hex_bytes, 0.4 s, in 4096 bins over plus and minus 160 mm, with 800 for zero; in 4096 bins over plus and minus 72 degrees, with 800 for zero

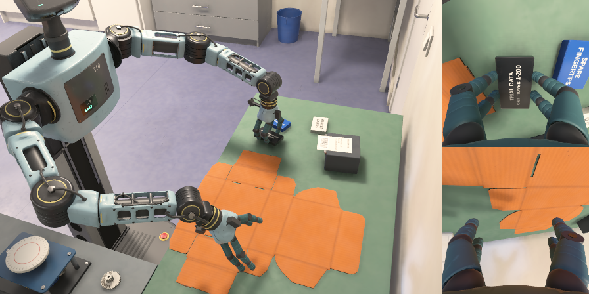R 17 880 617, 65 76 0, 22 -19 96, 112, tips 19 -66 131, 19 66 131, -19 66 131, -19 -66 131. L 116 935 1139, 0 100 0, 67 0 74, 50, tips 19 32 130, 19 -34 131, -19 -34 131, -19 33 131. Base. Camera 1770, -4 65 75, 100 7 0

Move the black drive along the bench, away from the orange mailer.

800800800800800800000800800800800800800800800800800800800B3EB707997FB7FE7FFAFA800800800800800800800800800800800800800800800
